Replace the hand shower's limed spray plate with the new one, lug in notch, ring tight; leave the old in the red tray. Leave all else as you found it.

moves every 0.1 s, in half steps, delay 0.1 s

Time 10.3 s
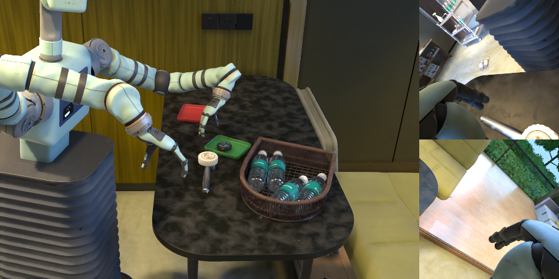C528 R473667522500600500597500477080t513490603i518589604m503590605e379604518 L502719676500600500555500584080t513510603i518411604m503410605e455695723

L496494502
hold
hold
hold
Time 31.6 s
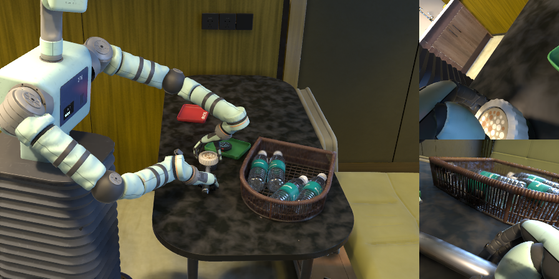C528 R501755639503582557600500496019t513522605i518553605m504554605e431704558 L503748677499600500597500477068t513501606i518418607m503421605e467687708

L496498498500484500500m500510499
L496498498500462500500t500480500i500513502m501511499
L496498498500438498500
L496498498500416498500
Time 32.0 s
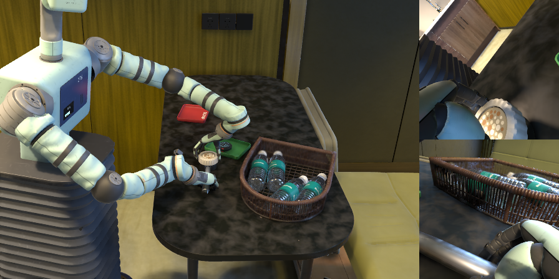C528 R501755639503582557600500496019t513522605i518553605m504554605e431704558 L502748677499600500599501490066t513499606i518419607m503421605e467686709

Rt502522493i498483494 L498498498498404500500
L498498498498398500500
Rt502521494i499484494 L498498498500394498500
Rt502520494 L498498498500394498500
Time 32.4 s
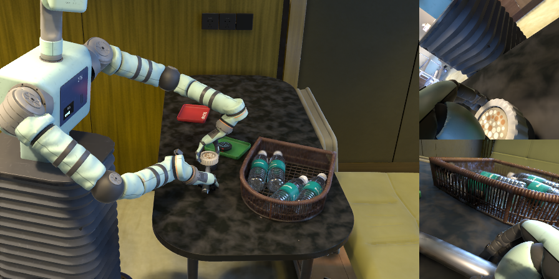C528 R501755639503582557600500496019t512522605i517553605m504554605e431704558 L502748677499600500577501563066t513499606i519419607m504422605e458689724

Rt502522493 L500496498500394498500
L500496498500394500500e443496567
Ri499483493 L500498498500394500500
L500498498502394498500
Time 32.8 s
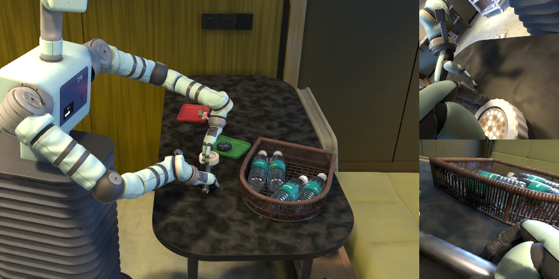C528 R501755639503582557600500496019t513522605i518553605m504554605e431704558 L502748676499600500519500598066t513499606i519420607m504422605e449689735

L498498500502394498500
L498498500500396498500e467494529
L498498500500398500500
L498498500500398500500
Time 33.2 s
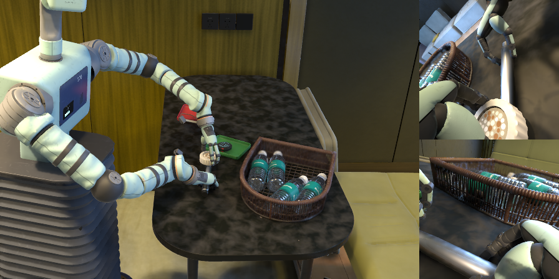C528 R500755639503582557600500496019t513522605i516553605m504554605e431704558 L502748676499600500436500577066t513499606i519419607m504422605e438688745

L500498500502396498500
L500498502502394498500
L500498502502392500500
L500498502502394500500e494592408
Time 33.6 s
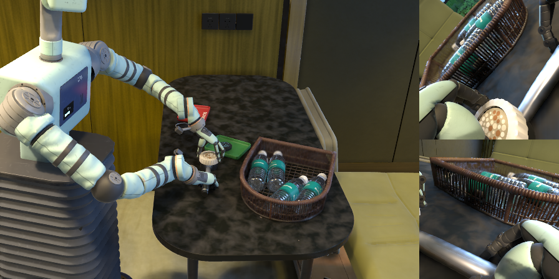C528 R500755639503582557600500496019t513522605i516553605m504554605e431704558 L503748676500600499402500519066t514499606i519419607m504422605e434699740

L500496502502400500500i498511502
L498496502502408500500
L498490502502426500500
L498482502502450500500
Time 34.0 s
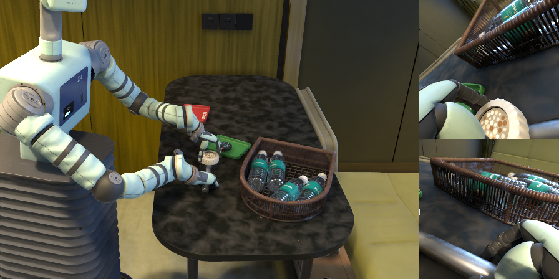C528 R500755640502582557600500496019t513522605i516553605m504554605e431704558 L503748676500600499416500446066t515500606i519419607m504423605e433718718

L498482502502472502500
hold
Rt500522493 Li498509501m500507500
hold
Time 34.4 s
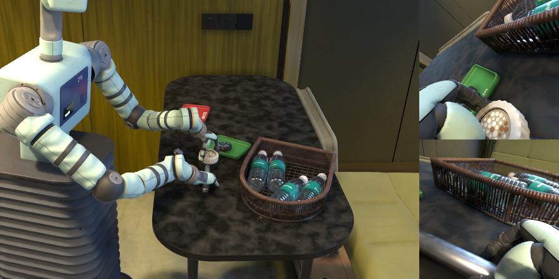C528 R500755640502582557600500496019t513522605i516553605m504554605e431704558 L503746676500600500432500427066t514501606i518421607m503423605e432723705

hold
L498496502
L498502502t498479501i499508501e506494512
L498506500t499491501i500503501m500503500
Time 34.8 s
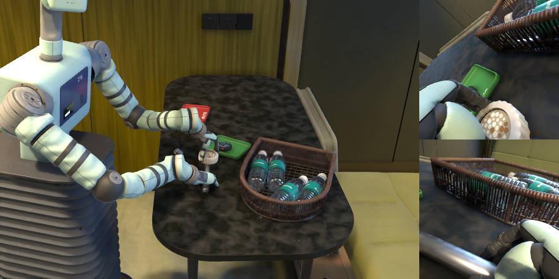C528 R500755640502582557600500496019t513522605i516553605m504554605e431704558 L503747676500600500432500427066t514501606i518421607m503424606e432723706

L498504500t501500500i500499500m500499500
Lt501500500
L500498500500502500500t501500500i500498500m500498500
L500482500500512500500t500501500m500497500
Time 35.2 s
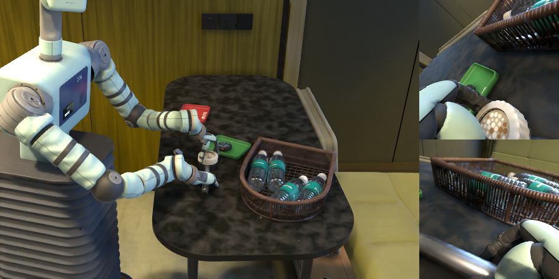C528 R500755640502582557600500496019t512522605i516553605m504554605e431704558 L503748676500600500431500427070t514504605i518420607m503423606e432723707

L498462502500528500500t500502500m500495500
L498466502500554500500t499504499i500495499m500490500
L498484500500580500500t499504499i500493498m500490500
L498494500498598502500i500493498
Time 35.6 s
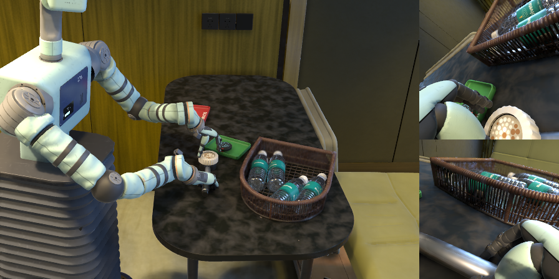C528 R500755639502582557600500496019t512522605i516553605m504554605e431704558 L503743677500600501413501451078t514507604i518418607m503415606e433719716

L496496500498606502500t499502499i500494498
L496496498498608502500
L498496498498610502500m501500499
L498496498498610500500
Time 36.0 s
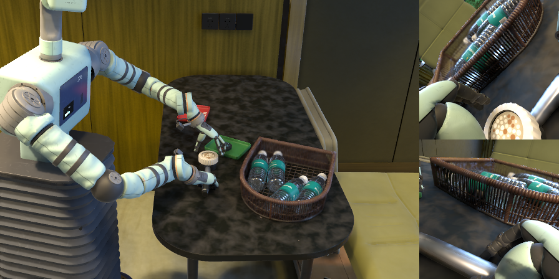C528 R500755639503582557600500496019t512522605i516553605m504554605e431704558 L502743677499600501408499538080t513510603i518413605m503410606e434696742

L500496500498608500500t500501500
L502496502498606500500
L502494500498606500500
L500494498496608500500
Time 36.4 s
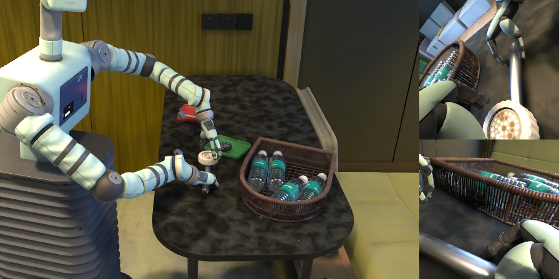C528 R500755639503582557600500496019t512522605i516553605m504554605e431704558 L503743677500600502455498589080t513511603i518413605m504410605e439686745

L500494496496608502500
L498496496498610502500
L498496496500610500500
L498496496500610500500
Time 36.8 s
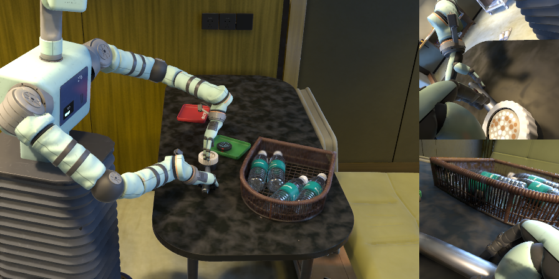C528 R500755639503582557600500496019t512522605i516553605m504554605e431704558 L503743677500600500534500594080t513511603i518413605m504410605e450687736

L498496498502608500500
L498494498502608500500
L498494498502608500500
L500496498502600500500
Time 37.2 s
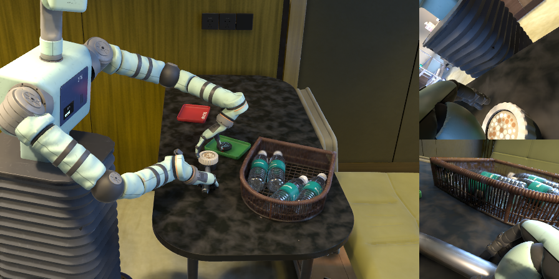C528 R500755639503582557600500496019t512522605i516553605m504554605e431704558 L503742677500600499592500539080t513511603i518413605m504410605e462686720

L500498498502586500500t500499500i500501500m500502500
Rt500521493 L498512498502564500500t500495501i500505500m500506500
L496530498502542500500i500504500e507508468
L496528498502522500500t500492501i500501499m500506500e504506478
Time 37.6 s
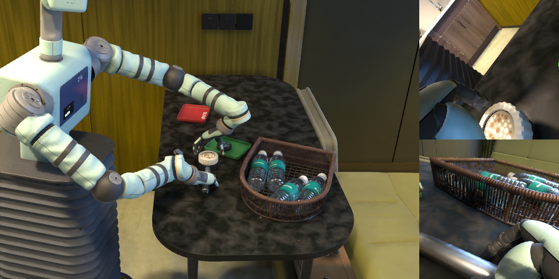C528 R500755639503582557600500496019t512522605i516553605m504554605e431704558 L503745677499600499599500483079t513508604i518418606m504414605e468684710

Lt500493500i500495498m500506500e502504488
L500504500500502498500t500494500m500506500
Lt500495500m500505500
Lm500501500
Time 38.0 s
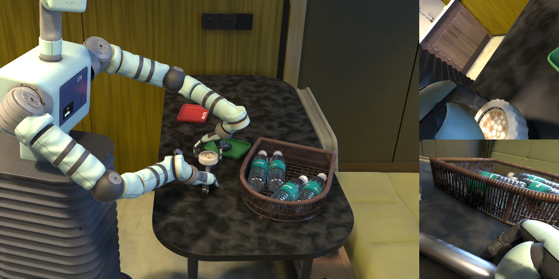C528 R500755639503582557600500496019t512521605i516553605m504553605e431704558 L503747677499600500597501476070t513500604i517415606m504419605e468685708

L498500500500482498500t500492501i501503501m500503501
L498500500500460498500t500482500i500509502m500507500
L498500500500436498500t501473499i500515503m500511500
L496500500500416500500t502474498
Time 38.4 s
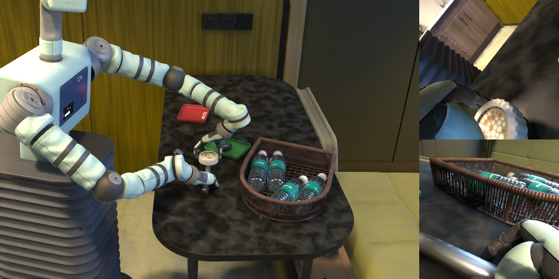C528 R500755639503582557600500496019t512521605i516553605m504553605e431704558 L503747677500600500600500503066t512498605i517418606m504419605e467685711

L496500498500402500500
L498502498500396498500
L498502500500394498500i499513502
L498502500500392498500
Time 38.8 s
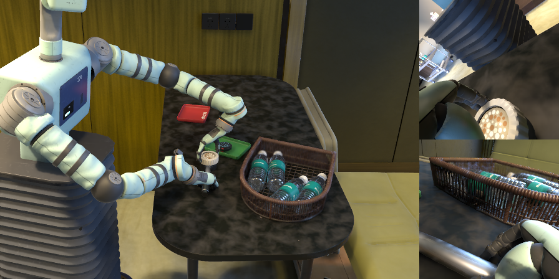C528 R500755639503582557600500496019t512521605i516553605m504553605e431704558 L502747677500600500578500563066t514497605i518418606m504420605e462686720

L500502498500392498500
L500502498498392498500
L500502500500392498500
L502502500500392500500
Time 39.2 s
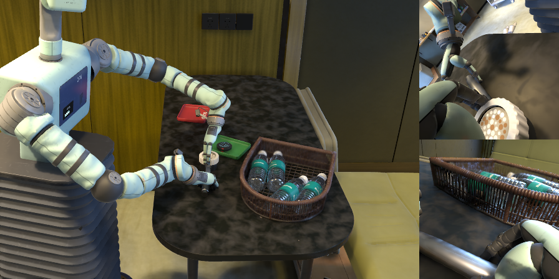C528 R500755639503582557600500496019t512521605i516553605m504553605e431704558 L502747676500600500508500600066t514497605i518418606m504420605e450687736

L502502500500396500500
L500502500500400498500
L498504498500400498500
L500502498500398500500t498475498m500511500
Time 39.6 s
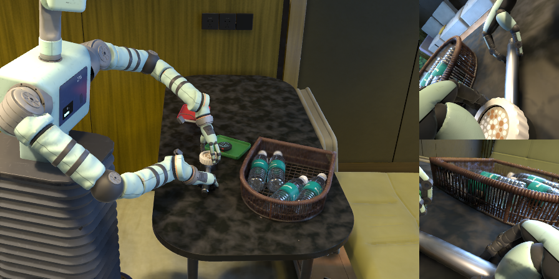C528 R500755639503582557600500496019t512521605i516553605m504553605e431704558 L502747676500600501430499572066t515497605i518418606m504420605e440684746

L502502500500396500500
L502502502500394498500
L502502502502392498500
L502500502502392500500
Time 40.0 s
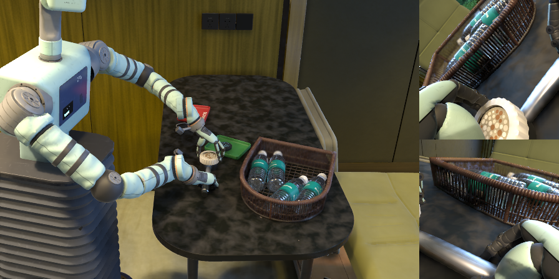C528 R500755639503582557600500496019t512521605i516553605m504553605e431704558 L503747676500600500401500512066t514497605i518418606m504420605e437695741

L502500504502396500500
L502500504502404500500
L500494504502422500500
L498486504502446500500
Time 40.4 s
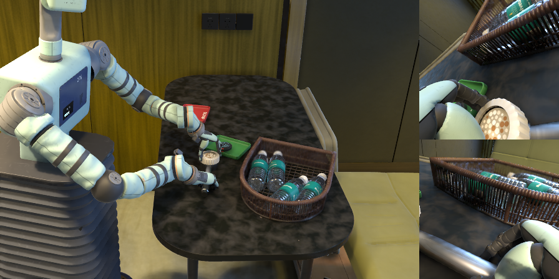C528 R500755639503582557600500496019t512521605i516553605m504553605e431704558 L503747676499600499418499443066t514498605i518419607m504421605e436713722

L498484502502468498500
hold
hold
hold
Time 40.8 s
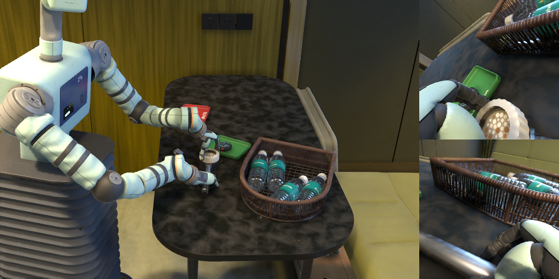C528 R501755640503582557600500496019t512521605i516553605m504553605e431704558 L503745676500600500431500427065t514498605i518419607m504420606e435720710

Rt500524492i501483493m500494497 L498490502
L498482502
L496474504500498500500
L490468508500496500500
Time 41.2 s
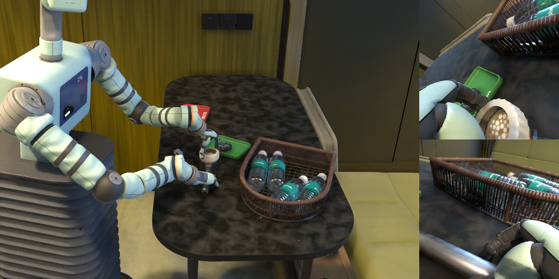C528 R501755639503582557600500496019t513521605i519553605m503553605e431704558 L503742677500600500432500427065t513498605i517419607m504420606e435721709

L474476518500492500500
L459486531500488500500
L445502545500482500500e438528491
L437518553502478500500e422530489
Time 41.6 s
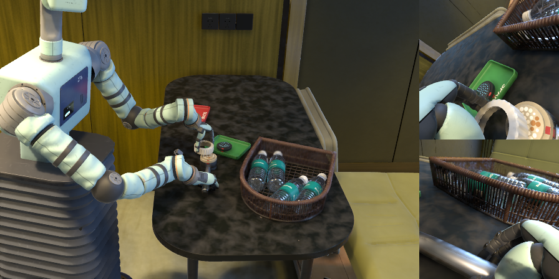C528 R501755639503582557600500496019t513521605i519552605m503553605e431704558 L495740684500600499439499421065t512498605i517419607m504420606e425726706

L445530545502482500500e434520505
Rt500519494i498488495m500496498 L459536531502488500500e456506523
R498496500500498500500t500507499i499496499m500498500 L478542518502492500500e477496532
Rt500499500i500501500m500501500 L490546506t502474497i499511501e493492532
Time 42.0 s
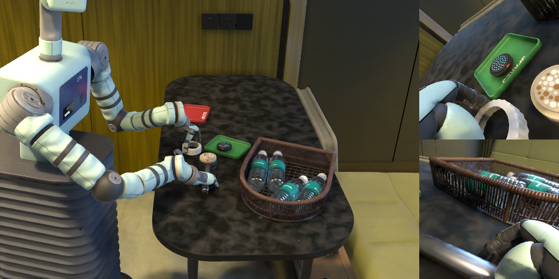C528 R500755639502582557600500496019t512521605i519553605m503554605e431704558 L486747691500600500447500415065t512498605i517419607m504420606e415728708

Rt500498500i501501500m500501500 L496538502e500492526
Rt500498500i501501500m500502500 L498526500e504494516
Rt500498500i501502500m500502500 L498516498
R498498498t500495500i500506500m500506500 L498506498t501481500i500508502m500509500
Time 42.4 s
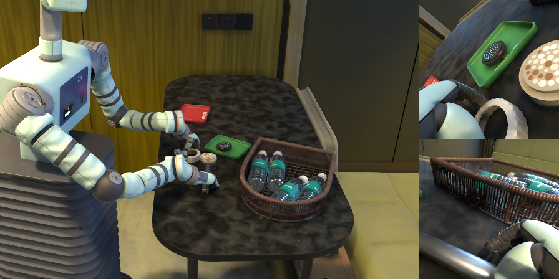C528 R501755639502582557600500496024t513519605i520555605m503556605e431704558 L486755691500600501447501415065t513497605i517419606m504419605e414727714

Rt500492499i499511500m500511500 L498502498t500494500i500503500m500503500
Lt500501500i500501500m500499500
Rt500497500i498506500 Lt500501500i500501500
Lt500501500i500499500m500498500
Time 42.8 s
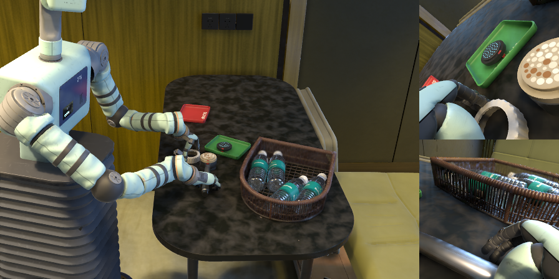C528 R500755639502582557600500497041t512512604i519565605m503565605e431704558 L486755691500600501447501415069t513500604i517417606m503419605e414727714

Lm500497500
Rm500501500 Lt500504500i500497499m500494500
Rm500502500 Lt500509499i501496499m500494500
Li501494498m500497500
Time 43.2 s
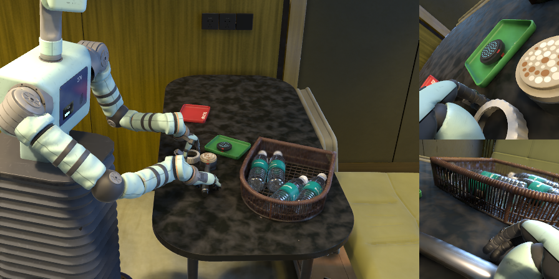C528 R501755639502582557600500497042t512512605i518566605m503566605e431704558 L486756691500600501447501415076t513504604i517416606m503414606e414727714

Lt500504500i501495499
R498496500
R498496506502500500500 L498492500t500499501
R498496514504500500500 L498486500
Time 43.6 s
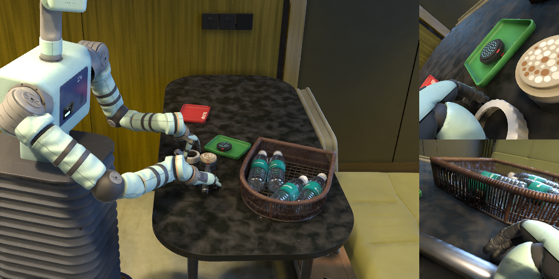C528 R501755640502582558600500497043t512512605i518566605m503568605e431704558 L486756691500600501447500415080t513510603i518411604m503412605e414727714

R500494526508500498500m500499500 L498476498i500501501
R501494534510500498500 L498464498t500496501i500507501m500502500
R501494540512502498500 L498458500t500495501i500507501m500504500
R501496542514502498500 L500454498i500504500m500504500
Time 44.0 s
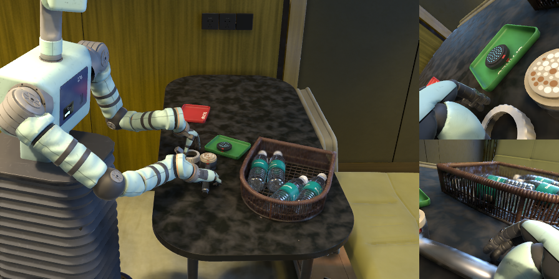C528 R501755646502578562600500496042t512512605i518566605m503567605e431705562 L486750691500600500447500415080t512508604i518416606m503413605e413728712

R501500542514500500500 L508456488500496500500i500499499m500503500
R501504538512500500500t500503500i500497500m500497500 L520460478500492500500
R499502528508500498500t500505500i500495500m500495500 L537468465500486500500t500499500i500497498
R500500516506500498500t500505500i500495500 L549476453502482500500
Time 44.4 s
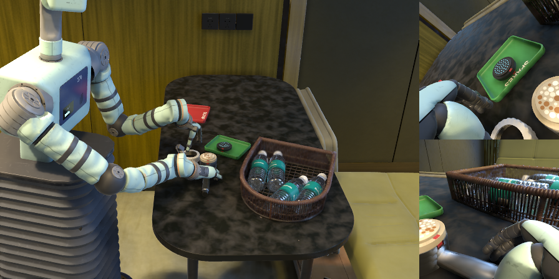C528 R501755655503572569600500496040t512513605i518565605m503565605e430706570 L489742688500600500451500413072t513504605i518421607m503417605e416730701

R500500506t500505500i500495500m500495500 L551480449502482500500i500497498
Rt500505499i500495500m500496500 L547484453500484498500t500498501i500494499m500501500e549480425
R496498500t500505499i500495500m500496500 L535488467500488498500t500489502i500499500m500504500
Rt500500499i500495500m500496501 L520492480500492498500t500501500i500498499m500501500
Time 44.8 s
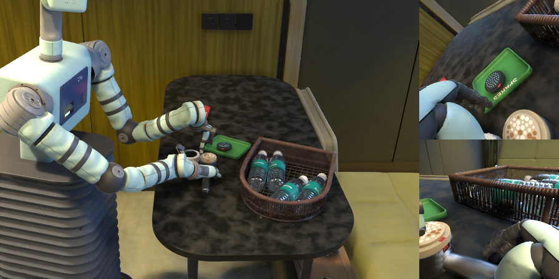C528 R502755657503571571600500496028t512518604i518558605m504560605e430707573 L501739678499600500464500407070t513501606i518418606m503418605e430726680

Rt500499500i500495500m500496500 L508494492t500503499i500499499
Ri500495500m500496500 Lt500495500i500502500m500502500
Ri500495500m499495500 L498496500500500500500t501482501i500507501m500506500
Ri500499500 Lt501476500i500510501m500508500
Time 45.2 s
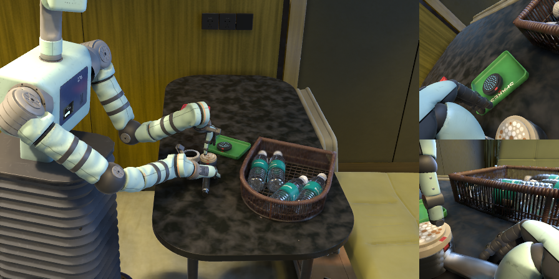C528 R502755657503571571600500496024t512517604i518553606m504555605e430707573 L503738677500600500465500406059t513495606i517425608m503421605e431726679

Rm500495500 L498498498t500509499i500491498m500496500
Ri500501500m500495500 L498506498i500488497
Rm500495500 L496514498i500487497
Rt501511498i500493498m500498499 L494522496i501493498
